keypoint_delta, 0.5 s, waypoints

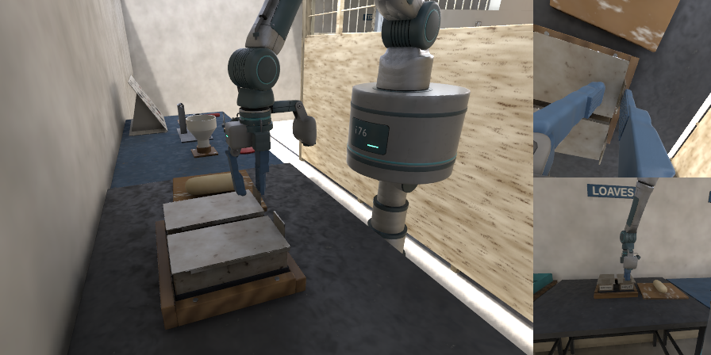R -25 295 631, 0 100 0, 94 0 34, 29. Base. Camera 414, -1 39 92, 100 2 0

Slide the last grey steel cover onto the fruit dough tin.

R529440510442500479557500521 B500500500
